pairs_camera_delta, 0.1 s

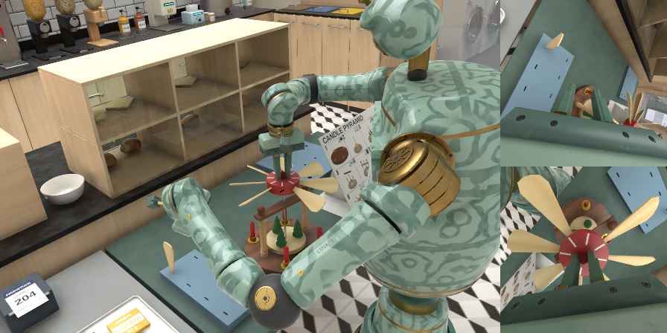R 89 19 1177, 7 88 48, -96 19 -21, 17. L -132 138 1088, 2 34 94, 38 -87 31, 30. Base. Camera 853, -7 -88 -48

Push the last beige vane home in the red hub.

R: position x=+0 y=+0 z=+0 grip=-17 | L: position x=-23 y=+10 z=+12 rotation rx=-5.1 ry=-1.7 rz=+8.1 | base forward=+0 left=+0 turn_left=+0.0
